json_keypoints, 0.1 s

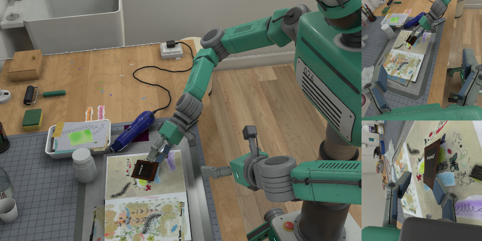R 578 -181 812, 73 44 -53, -45 -27 -85, 38. L 452 152 1092, 16 -84 -51, -98 -20 2, 116. Base. Camera 734 840 1851, -19 -74 -65, -96 29 -5
{"right": {"points": [490.5, -233.6, 875.7, 591.0, -173.1, 836.9, 564.4, -188.9, 787.4]}, "left": {"points": [431.9, 252.8, 1153.8, 385.0, 137.8, 1093.9, 518.2, 165.4, 1091.0]}, "base": [0.0, 0.0, 0.000]}

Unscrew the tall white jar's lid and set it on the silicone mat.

{"right": {"points": [490.4, -233.9, 876.1, 598.0, -169.2, 850.5, 557.3, -193.5, 774.5]}, "left": {"points": [432.0, 252.8, 1153.7, 385.2, 137.8, 1093.8, 518.4, 165.4, 1091.0]}}
